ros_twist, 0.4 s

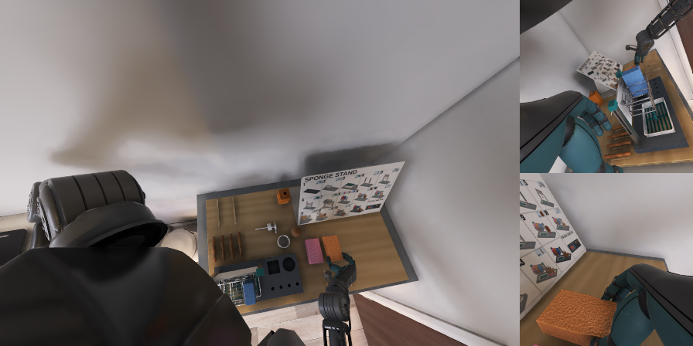R 420 -197 67, 30 43 -85, 85 -53 3, 48, tips 15 15 124, 24 78 125, 6 78 125, -10 41 62. L -141 106 246, 21 -3 -98, -97 10 -21, 52, tips 15 -13 125, 23 -81 126, 7 -80 125, -10 -40 66. Base. Camera 197 45 887, 25 30 -92, 77 -64 0

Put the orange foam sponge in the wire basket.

right_twist: {linear: {x: -0.133, y: 0.105, z: 0.173}, angular: {x: -0.65, y: -0.36, z: 0.09}}
right_gripper: {position: 0.033}
right_thumb: {thumb_x: 0.000, thumb_y: 0.000, thumb_z: 0.000}
right_index: {index_x: 0.000, index_y: 0.000, index_z: 0.000}
right_middle: {middle_x: 0.000, middle_y: 0.000, middle_z: 0.000}
right_ring: {ring_x: 0.000, ring_y: 0.000, ring_z: 0.000}
left_twist: {linear: {x: 0.000, y: 0.000, z: 0.000}, angular: {x: 0.00, y: 0.00, z: 0.00}}
left_gripper: {position: 0.052}
left_thumb: {thumb_x: 0.000, thumb_y: 0.000, thumb_z: 0.000}
left_index: {index_x: 0.000, index_y: 0.000, index_z: 0.000}
left_middle: {middle_x: 0.000, middle_y: 0.000, middle_z: 0.000}
left_ring: {ring_x: 0.000, ring_y: 0.000, ring_z: 0.000}
cmd_vel: {linear: {x: 0.000, y: 0.000}, angular: {z: 0.000}}
